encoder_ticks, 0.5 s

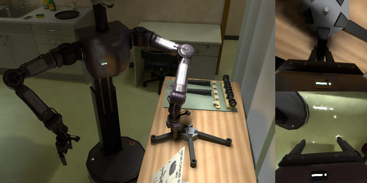R joints 71 79 -122 108 -41 -18 -128, 288 -382 1, 0 0 -100, 87 -50 0, 110. L joints 76 41 -110 84 -60 -8 31, 477 230 35, 0 1 -100, 98 -22 0, 25. Torso joints 827. Base. Camera 1361 -419 1127, -74 35 -58, 45 89 -4
2856,2945,655,3277,1582,1849,595,110,2910,2512,801,3009,1362,1951,2401,25,827,0,0,2048

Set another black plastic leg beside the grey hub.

2856,2945,655,3277,1582,1849,594,110,2894,2504,798,2989,1380,1950,2389,0,827,0,0,2048
